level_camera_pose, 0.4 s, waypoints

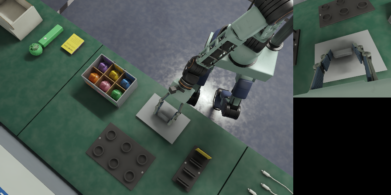R 79 1043 257, -45 69 -56, -77 1 63, 70. Base. Camera 1083, 0 95 31, 100 0 0
R520761314455569444423501563070 B500500500

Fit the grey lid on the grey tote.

R520762314454569444423500564070
